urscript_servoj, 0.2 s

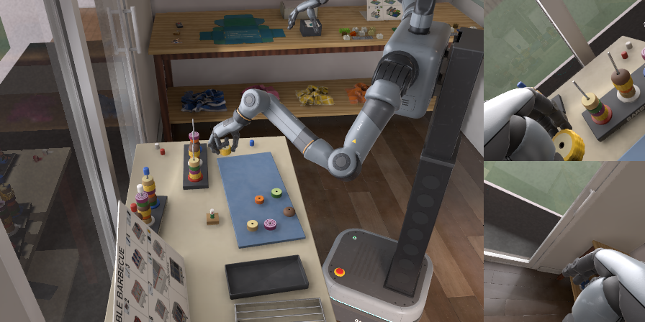R joints 50 92 -32 109 -98 71 -146, 542 -270 393, 0 0 -100, 100 0 0, 96, tips 17 -13 122, 29 106 123, 6 107 125, -18 107 121. L joints 6 44 -7 112 18 -85 50, 554 403 187, -1 0 -100, -86 -51 1, 36, tips 17 -20 123, 26 -73 124, 6 -73 124, -13 -42 58. Torso joints 734. Base. Camera -119 1554 1121, 38 -71 -60, -89 -46 -1
servoj([0.8733, 1.6051, -0.5527, 1.9054, -1.7136, 1.2454, -2.5421]) # right
rq_move(0) # right
set_thumb([0.017, -0.013, 0.122]) # right
set_index([0.029, 0.106, 0.123]) # right
set_middle([0.006, 0.107, 0.125]) # right
set_ring([-0.018, 0.107, 0.121]) # right
servoj([0.1131, 0.7619, -0.1141, 1.9612, 0.3128, -1.4766, 0.8797]) # left
rq_move(159) # left
set_thumb([0.017, -0.020, 0.123]) # left
set_index([0.026, -0.073, 0.124]) # left
set_middle([0.006, -0.073, 0.124]) # left
set_ring([-0.013, -0.042, 0.058]) # left
set_torso([0.734])
set_base([0.000, 0.000, 0.0000])

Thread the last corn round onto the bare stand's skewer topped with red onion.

servoj([0.8718, 1.6062, -0.5524, 1.9050, -1.7117, 1.2442, -2.5433]) # right
servoj([0.2950, 0.7291, -0.2071, 1.8230, 0.3007, -1.4868, 0.8860]) # left
rq_move(197) # left
set_thumb([0.017, -0.026, 0.123]) # left
set_index([0.026, -0.071, 0.124]) # left
set_middle([0.006, -0.070, 0.123]) # left
set_ring([-0.013, -0.041, 0.059]) # left
set_base([0.000, 0.000, 0.0002])
